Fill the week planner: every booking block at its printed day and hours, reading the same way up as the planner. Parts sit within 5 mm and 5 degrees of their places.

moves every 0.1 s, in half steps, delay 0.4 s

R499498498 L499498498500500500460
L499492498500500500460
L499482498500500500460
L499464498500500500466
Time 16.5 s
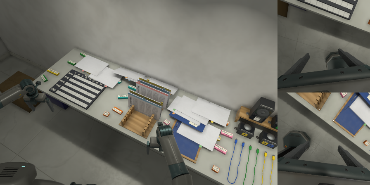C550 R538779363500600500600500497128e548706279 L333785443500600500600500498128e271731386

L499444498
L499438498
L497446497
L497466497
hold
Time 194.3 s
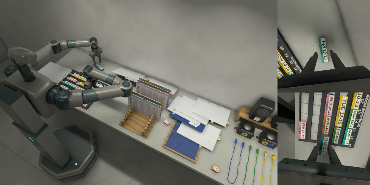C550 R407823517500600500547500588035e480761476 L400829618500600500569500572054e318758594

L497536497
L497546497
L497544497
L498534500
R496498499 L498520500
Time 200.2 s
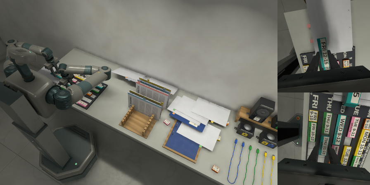C550 R351831530500600500548500588035e435772527 L310823570500600500548500588035e228757592

R499522498
R498520500
R498516501
R496512499
R498508500
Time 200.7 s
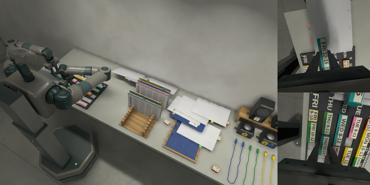C550 R351834530500600500547500588035e435774527 L310823570500600500548500588035e228757592

hold
hold
hold
R500498498500500500519
hold
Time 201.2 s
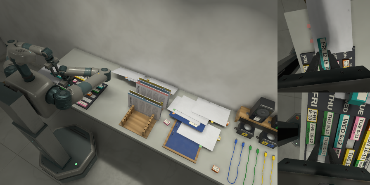C550 R350837531500600500547500588035e434776527 L310823570500600500548500588035e228757591

hold
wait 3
R500494498
R500484498
R500466498 L505498495e505496503
R503444497 L513498491e514498508
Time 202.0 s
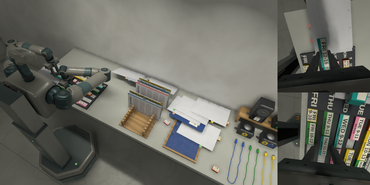C550 R350837531500600500547500588054e434776527 L310823570500600500548500588035e228757592

R519432490 L526498480e537500516
R541432484 L543498468e559506526
R573448473 L564498450e594512535
R600470466 L582498437e624518538
R618488460 L594496423e647516538
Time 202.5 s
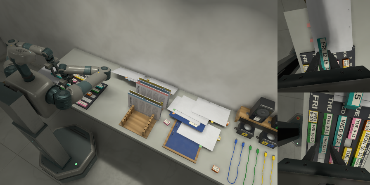C550 R350831531500600500547500588054e434773528 L311823569500600500548500588035e229757592

R627496456 L596496415500498500500
R627498456 L592498408
R627498456 L587498403
R627498456 L583498395
R627498456 L577498392
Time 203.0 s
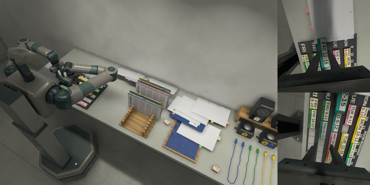C550 R371823524500600500547500588054e455765514 L328823556500600500547500588035e257759601

R627500456 L572498388e666514473
R625500456 L566498387e663512459
R616498460 L559498385e655514451
R602498464 L550500385e645518442
R579498475 L541510397e623522441
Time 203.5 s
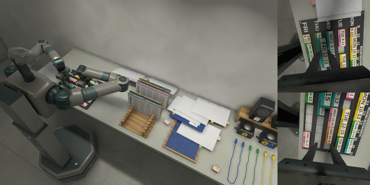C550 R399823516500600500547500588054e477762484 L347823535500600500547500588035e294764600

R554498483 L530524417
R532498490 L518532447
L507534473
L501528490
L497524495
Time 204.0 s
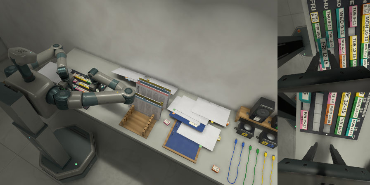C550 R419823509499600500547501588054e485759460 L357824514499600500547500588035e321766591

L499516498
hold
L498502500
hold
hold
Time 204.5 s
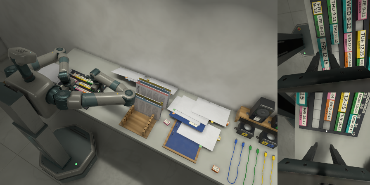C550 R422823509500600500547500588054e486758454 L359831509500600500547500588035e327773586

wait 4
R496498501 L494498500
hold
R496498501
hold
hold
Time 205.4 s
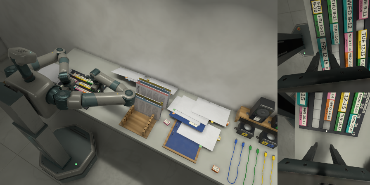C550 R422823509500600500547500588054e486758455 L359831509500600500547500588035e327773586

L496502499498500493500
L496504499496500491500
L496506501496500491500
L496508501
L491506504
L486504505
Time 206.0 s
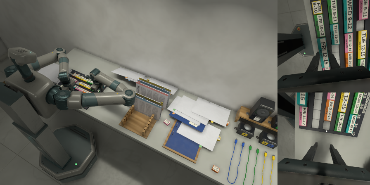C550 R422823509500600500547500588054e486758455 L359831509502600499547500588035e325774587

L486502505
L491502502501500502500
L496506501503500505500
L496510501504500507500
L496512501504500507500
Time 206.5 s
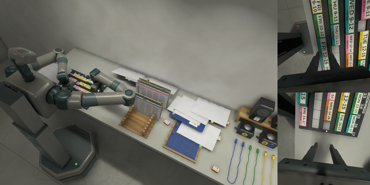C550 R422823509500600500547500588054e486758455 L357833510505600498547500588035e321776588

L496514499
L498514500
L500514498
hold
L500504498
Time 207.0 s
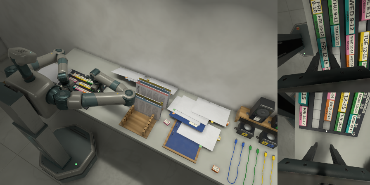C550 R422823509500600500547500588054e486758455 L357835510501600500547500588035e323776587

hold
hold
hold
L498498500500500500519
hold
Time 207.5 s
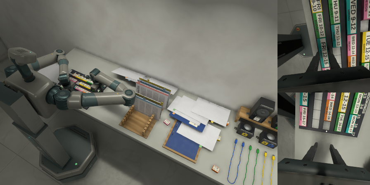C550 R422823509500600500547500588054e486758455 L357837510500600500547500588035e324778586

hold
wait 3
L498492500
L496482499
L496464501
L495442503
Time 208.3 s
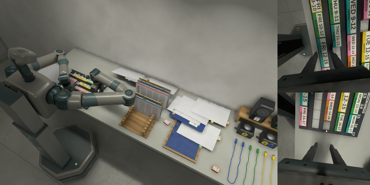C550 R422823509500600500547500588054e486758455 L357837510500600500547500588054e324778586

R491496502 L487430517
R484496506 L474434543
R467498516 L458452574
R445498529 L445474600
R421498544 L438488614e340472560
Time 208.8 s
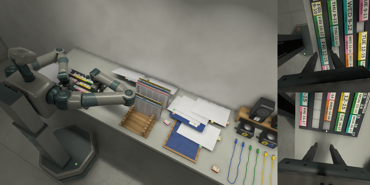C550 R421823509500600500547500588054e486758455 L357829510500600500547500588054e325772588

R399498555 L430496618e324474552
R385498561 L426498617
R378498564 L423498614
R376498565 L419498613
R375498567 L414498610
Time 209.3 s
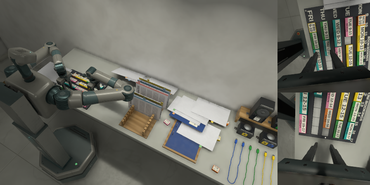C550 R409823516500600500547500588054e481761473 L346823531500600500547500588054e298764599

R376498565 L409500607
R376498565502500500500 L406500602e324476469
R378498566 L404498599
R378498566 L401498596
R378498566 L396498591
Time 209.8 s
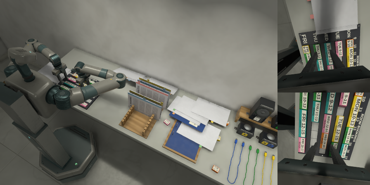C550 R383823530500600499547501588054e463764505 L329823555500600499547500588054e257760601

R378498566 L393498586
R378498566 L390498581
R380498564 L387498576
R380498564 L382498573
R380498564 L381496569
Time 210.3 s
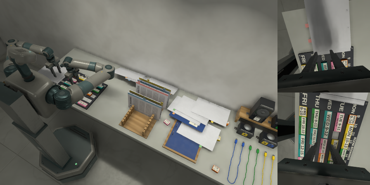C550 R357823544501600499547500588054e438765527 L307823575501600499547500588054e223755589

R382498565 L379496562
R387500562 L376498557
R404506554 L373498554
R426516541 L371496552
R454524525 L373500546
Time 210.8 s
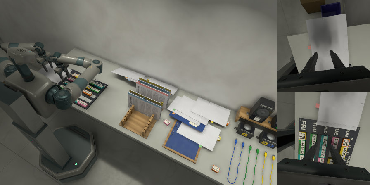C550 R330823558501600499547501588054e412764540 L281823591501600500547500588054e199751571

R479528511 L378508541
R493524504 L396524533
L426544522
L456554511
L480548505
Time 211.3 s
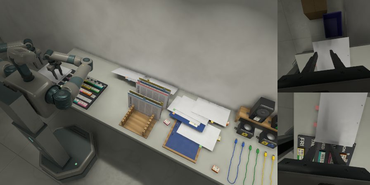C550 R315826566501600499547500588054e397764543 L256823601501600500547500588054e187747556

L494532500
hold
hold
R501498496 L500498498
hold
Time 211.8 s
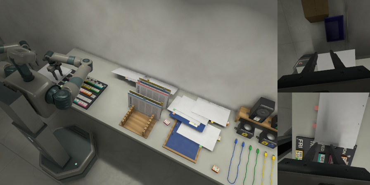C550 R315828567500600500547500588054e396766543 L243832605500600500547500588054e182746549

hold
hold
hold
R505498497 L505496497
hold
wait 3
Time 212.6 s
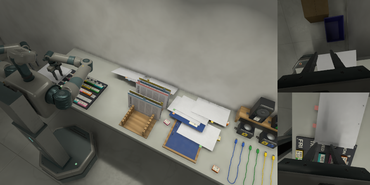C550 R315829567500600500547500588054e396766543 L244834605500600500547500588054e182746549

R503506497499502496500 L502504499
R505514495496502493500 L502514499500502500500
R505530495494500490500e479502503 L502530499
R505538495494500490500 L502540499
R503538497 L500538498
R503530497 L503530497
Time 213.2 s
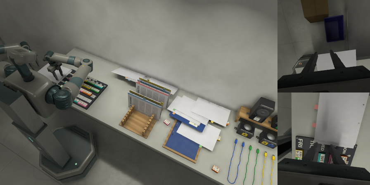C550 R316830566502600499548500588054e396766543 L244835605500600500547500588054e183746550

R503518497500500498500 L505514495
L512506493
R498500500 L515500489
R493500502 L515498489
R491502504501500502500 L515498489
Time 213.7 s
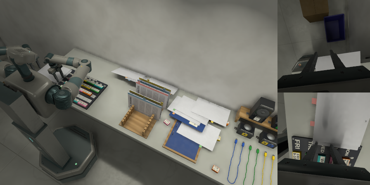C550 R316837566507600496548500588054e393768543 L245842605500600500548500588054e184748552

R486502505 L518498488499500498500
R486502507 L518498488497502495500
R486500507
R486496507 L518492488
R486488505 L518484488
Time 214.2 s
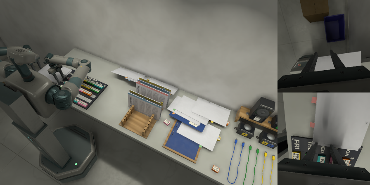C550 R316837566507600496547500588054e392768543 L246842605499600501547500588054e184748553

R486474505 L518470488
R484454504 L518454488
R484434504 L518434488
R484418504 L518418488
R484406504e500442508 L518408488
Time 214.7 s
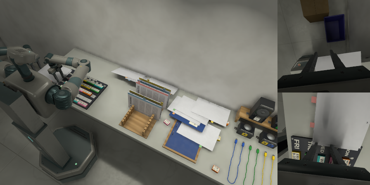C550 R317836567509600495547500588054e392768543 L246841605499600501547500588054e184748552

R484402504e502418509 L518404488
R484410504e498420508 L518412488
R484424504e499440504 L518426488
R484444504e496464499 L518446488e500502502
R484462504 L518462488e501504504
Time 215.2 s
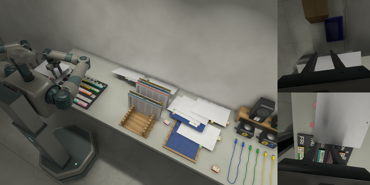C550 R317820567509599495547500588054e392757545 L246825605499600501547500588054e183745550

R484478504
hold
hold
hold
R491496504 L524496488
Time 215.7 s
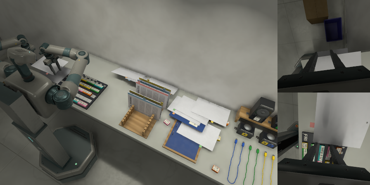C550 R317809567509599495547500588054e392748545 L246814605499600501547500588054e182745549

R501496504 L534496488
R518496503504502509500 L552494489
R536496503 L569494489497502495500
R559496503 L592494489
R576496501504502509500 L611492487497504497500e553510576
R591496501503504511500 L625492487e566510587
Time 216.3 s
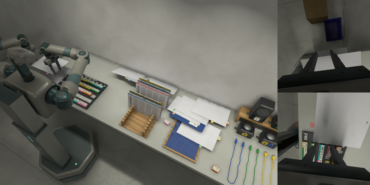C550 R318809566509599495547500588054e393748545 L248814604499600501547500588054e183745550

R599498501 L633492487495504497500e577508592
R605498500 L638492486
R605498500504504509500 L639490488497504495500
R605496500503504511500 L639490488497504495500
R605496500 L640492486497504495500
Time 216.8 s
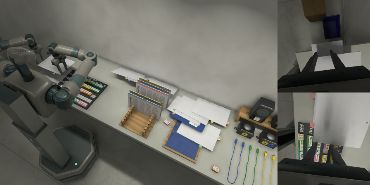C550 R338809566507600495548501588054e413749541 L268813605496600500547502588054e195748566

R607496501 L640492486497504495500
R605496500502504509500 L640492486497504495500e616506571
R605496500 L640492486497504495500e617500565
R605496500501504511500e582504437 L639492488497504495500
R607498503 L639490488497504495500
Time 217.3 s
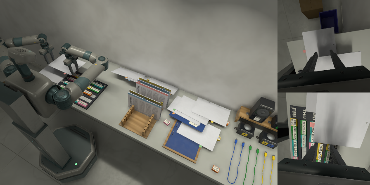C550 R361810566505600494548503587054e432750533 L291813605494600499548504588054e211750581

R607496503 L640488486497502495500
R607496501504502509500 L640490486497502495500
R605496500504504509500 L638492486
R605496502504504509500 L639492488497504495500
R605498502504504509500 L639492488
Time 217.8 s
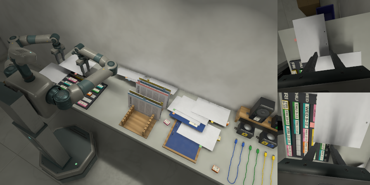C550 R389810565502600493549505587054e454751517 L319812605492600497549506587054e241750597

R605498502502504509500 L637492488499502496500
R600504503 L633498487499502496500
R580526502 L613520486
R555552504504502507500e519532466 L586550487498502493500
R523580506e510542476 L555578487
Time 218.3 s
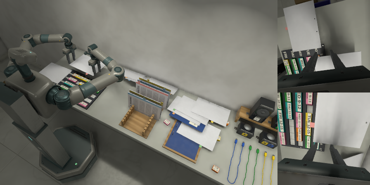C550 R415810565500600492550507586054e467752503 L345811605490599496550508586054e267750603

R502594507 L532596488
R490596508 L521596489
R491582504 L520584485
R505558495 L537558476
R525534484 L557534465
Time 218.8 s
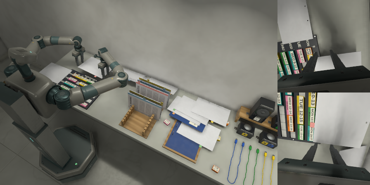C550 R429823564498600492550508586054e471758495 L360823605489599496550509586054e282756602

R544518474 L574518455
R553510470 L583510449
R554506468 L583506449
R549506471 L578506452
R537504476 L569504458
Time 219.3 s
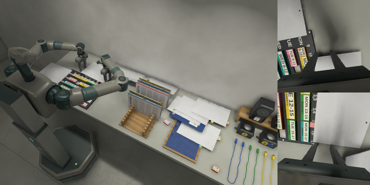C550 R435836561498600492550508586054e473764490 L366836602489599496550509586054e288763601

R527502484 L557504463
R518502488 L547502469
R513502491 L542502472
R510500494 L540502473
R505502497e504496491 L535502478
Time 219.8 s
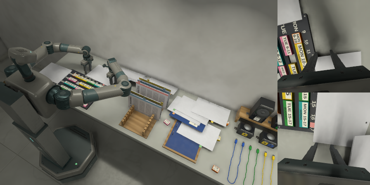C550 R448838554498600492550508586054e478765479 L379838595489599496550509586054e301765598

R500500500e500500498
R496500501e500500498 L514498487
R496500501 L504498493
R499500498 L497496497
R503500497 L494496500
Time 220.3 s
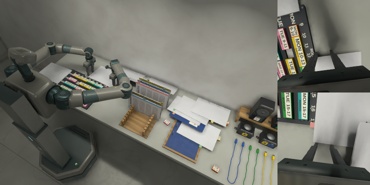C550 R453839551498600493550507586054e480764475 L384839592489599497550508586054e306766597

R503498495 L491494502
R503486495 L493486502
R501472496 L494474500
R500448498 L494448500
R498422500 L487428501
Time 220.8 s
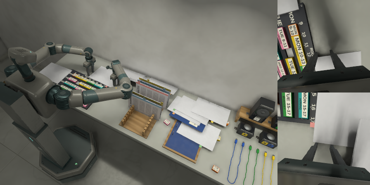C550 R454839551496600493550508586054e480764474 L384839592491600496550508586054e305766597

R496394501 L463420507
R492378500 L433428512
R474382504500500498500e500444516 L400454518500500498500
R450400510 L377476522
R415436517502500499500 L364492525500498498500
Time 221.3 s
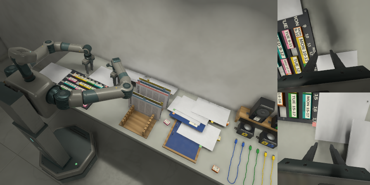C550 R454827551496600494551507586054e481759473 L382828593492600496551508586054e302760599

R389468521 L359498526500498498500
R372492525 L360500524
R365504525500498500500 L358498523500498498500
R361512526 L358498523
R361514526502498499500e450512588 L358498523
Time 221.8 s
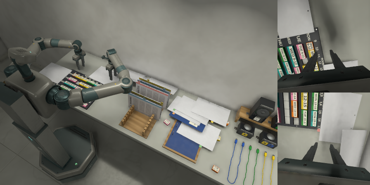C550 R445810552497600495551506586054e481751477 L360822597494600497550506586054e282757602

R361516526e444510591 L360498524500500498500
R361516526e437508593 L362498524
R361516526502498500500 L362498524502498499500
R363516527 L362498524e375482447
R364516525 L360498524
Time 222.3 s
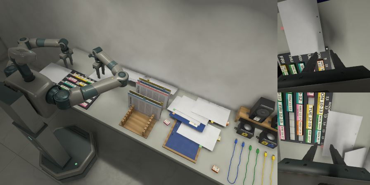C550 R416811558498600496550505586054e473752494 L330823602495600497550505587054e251757600

R364516525502500500500 L362498524500498498500
R364516525504500499500 L362498522
R364516525 L362498522
R364516525 L362498522502500499500
R365516525502498500500 L362498522
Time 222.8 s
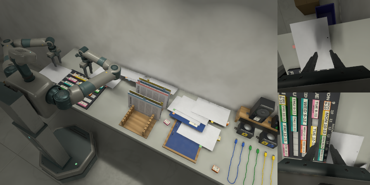C550 R384815564499600497549504587054e453755517 L297823608497600498549503587054e217753585

R364516525502498500500e384508565 L368506522502498499500
R364516525e379506560 L382518519
R367516526504498499500e381504552 L412538514502498499500
R376520524 L444554508
R398528519 L474552504
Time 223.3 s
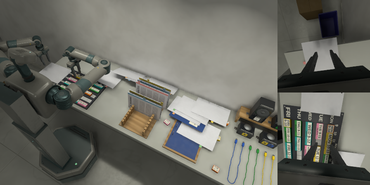C550 R357819569499600498549502587054e435758530 L270823612499600499549501587054e199751571

R427536512 L492540500
R459538506 L499522498
R484532500
R496520499
R499508498502500500500
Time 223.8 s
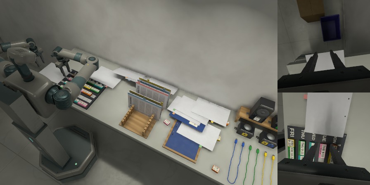C550 R331824575500600499548501588054e410759541 L255832615500600500548500588054e190750561

hold
hold
hold
R500506498 L500504498
R500516500 L500514500
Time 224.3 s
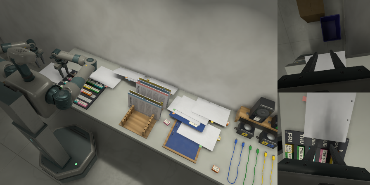C550 R327829575500600500548500588054e405763542 L255834615500600500548500588054e190750561

R500532502 L500530500
R500540502 L500540500500500498500
R500540500 L500538498
R500530498502500500500 L501530496
R498516500 L503516495500500500500
R496506501 L508506494
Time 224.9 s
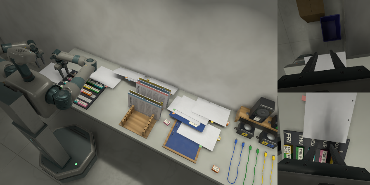C550 R327833576500600500548500588054e405766541 L254838615500600500548500588054e191751562

R491502502 L510500494
R489500503 L512498493
R486500505 L513496491500500498500
R484500506503500503500 L515496489499500496500
hold
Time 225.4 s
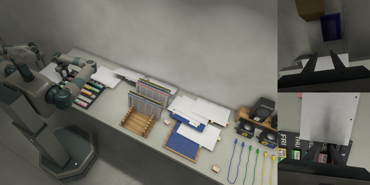C550 R326838576500600501548500588054e404768541 L255843615500600500548500588054e192752563

hold
R486494505 L519492490
R486488505 L519486490
R486478505 L519476490
R485466502 L518466488
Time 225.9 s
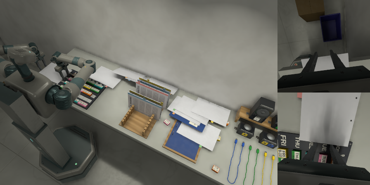C550 R326838577501600500548500588054e403768541 L255843615500600501547500588054e192752563

R485456502 L518458486
R485454502 L518454488
R484460504 L518460488
R484470504 L517470490
R484480504 L518482488
